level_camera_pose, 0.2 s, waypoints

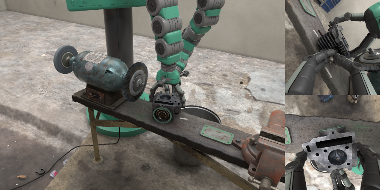R 102 547 824, 2 100 -1, -91 2 40, 121, tips 0 -70 146, 12 66 147, -12 69 146. L 121 574 911, -25 26 -93, -62 -78 -5, 0, tips 0 9 145, 12 -2 144, -12 -9 147. Camera 1059, 0 53 85, 100 0 0
R526637456502600499409502540121t500500500i500500500m500500500 L530643478475526407438422495000t500500500i500500500m500500500

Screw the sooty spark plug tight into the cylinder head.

R525637456503600499408503540106t500528505i500478503m500478504 L530643478474525407409461515000t500488493i500505498m500514494
